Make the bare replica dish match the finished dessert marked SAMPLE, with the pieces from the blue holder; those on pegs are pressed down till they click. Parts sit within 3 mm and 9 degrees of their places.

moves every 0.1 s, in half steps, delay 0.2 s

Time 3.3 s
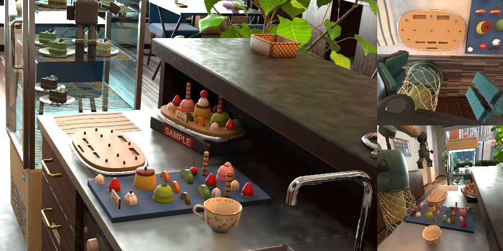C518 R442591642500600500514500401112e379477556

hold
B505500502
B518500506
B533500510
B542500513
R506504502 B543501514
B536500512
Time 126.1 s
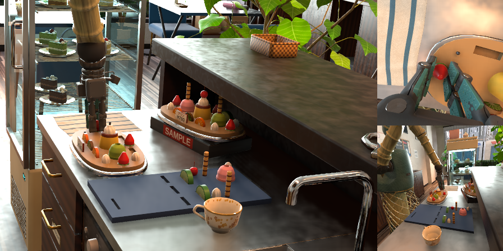C518 R445652690509600503536499407025e422496623

R500498500500500500514
hold
hold
hold
hold
R500498500
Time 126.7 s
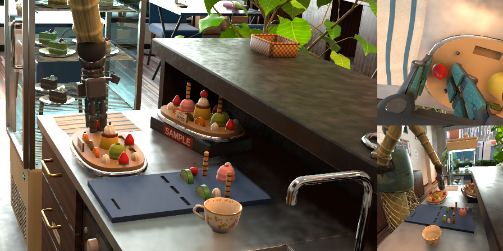C518 R445652690509600503536499407039e422495623

R500488500
R500474500e501492476
R506458497
R517442490
R534442481
R551452473502500498500
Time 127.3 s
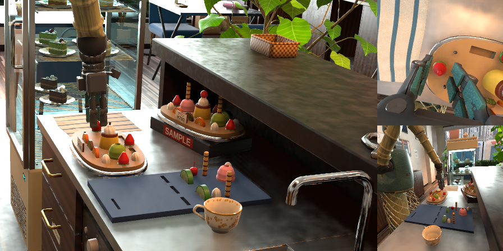C518 R446645690509600503536499407039e422492615

R570474462501500496488e516502439
R585492454501500496500e529516444
R590506451501500496500e531524449
R594510451501500496500
R592512451501500496500
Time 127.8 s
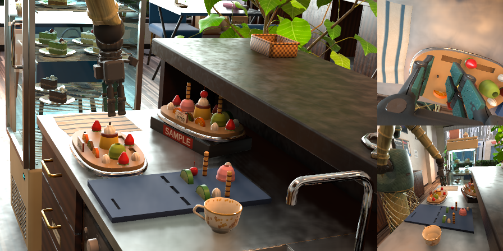C518 R461636681511599504536500407027e425492601

R592512451501500494500
R592512451501500494500e527532460
R592512451501500494500e528536456
R594512449501500494500e529536460
R594512451501500494500e527536464
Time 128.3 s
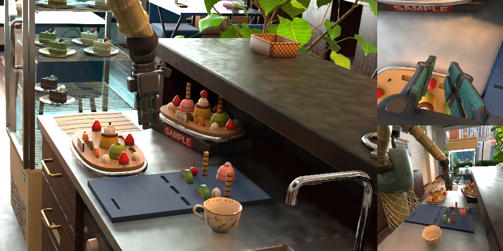C518 R486639667515599506536500407027e434501588

R595512455501500494500e526540466
R595514455501500494500e526544468
R594514453e526546468
R594516453501500494500e526548472
R589516458
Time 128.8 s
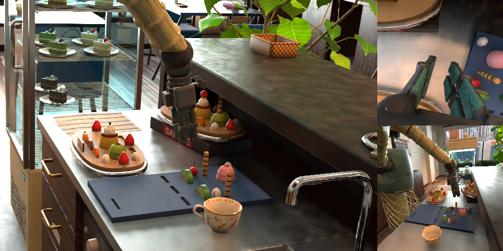C518 R513643653519598507536499407027e442513577

R578518465501500494500
R559518476
R539518487
R520512495
R506506501
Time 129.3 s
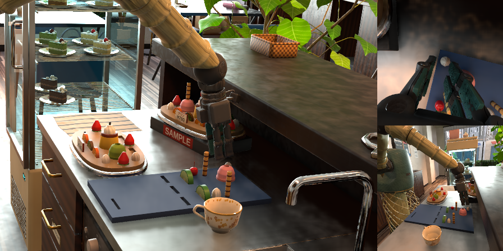C518 R535648642522597508536499407027e448525571

R500500502
hold
hold
hold
hold
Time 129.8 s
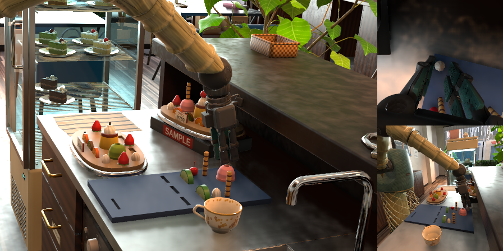C518 R538650642523597508536499407027e449528571

R498498502
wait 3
R502510502
R504520501
R506524501
R504520501e508518499
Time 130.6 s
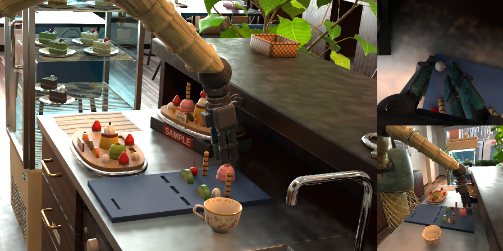C518 R538651642523597508536499407027e450529572

R502514502
R502508502
R500504502
hold
hold
